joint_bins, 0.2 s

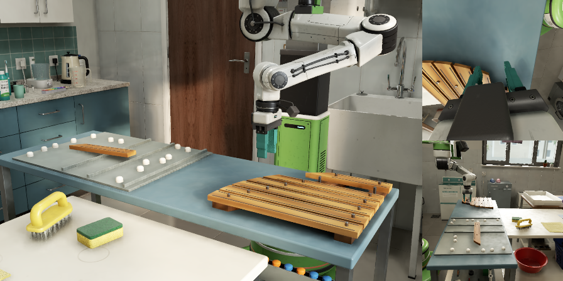R joints -95 88 118 138 -67 -73 43, 522 128 88, 0 1 -100, -100 0 0, 51. Torso joints 503. Base. Camera 1677 675 470, -81 -52 -27, -54 84 0

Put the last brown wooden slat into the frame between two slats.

159 110 122 134 135 107 90 139 128 128 128 128
